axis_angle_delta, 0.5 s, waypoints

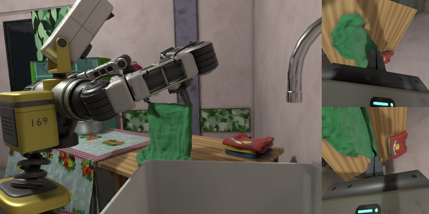R 517 -138 284, 46 -2 -89, 89 0 46, 1. L 519 120 287, 44 -20 -88, 89 0 45, 2. Base. Camera -337 -827 400, 71 70 -12, 70 -71 -5

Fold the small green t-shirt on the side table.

right position: 5.9 -0.1 -5.9; rotation: -0.73 0.42 -0.54 2.4; gripper: 0.0
left position: 5.9 0.0 -5.9; rotation: -0.07 0.99 -0.11 0.9; gripper: 0.0
base: 0.0 0.0 0.0
